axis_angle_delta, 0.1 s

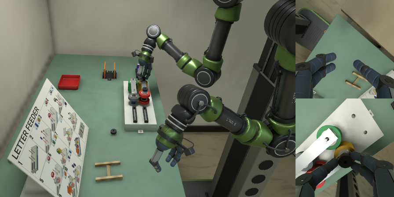R 373 -379 135, 0 0 -100, -57 -82 0, 23, tips 0 -21 145, 12 20 147, -12 18 147. L 358 257 178, 0 0 -100, 83 55 0, 34, tips 0 26 146, 12 -25 146, -12 -25 147. Base. Camera 513 773 773, -13 -82 -55, -99 9 9

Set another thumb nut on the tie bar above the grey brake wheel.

right position: 0.0 0.0 0.0; gripper: 0.4; thumb: 0.0 1.8 -0.7; index: 0.0 -1.5 -0.5; middle: 0.0 -1.5 -0.6
left position: 0.0 0.0 0.0; gripper: 3.4; thumb: 0.0 0.0 0.0; index: 0.0 0.0 0.0; middle: 0.0 0.0 0.0
base: 0.0 0.0 0.0
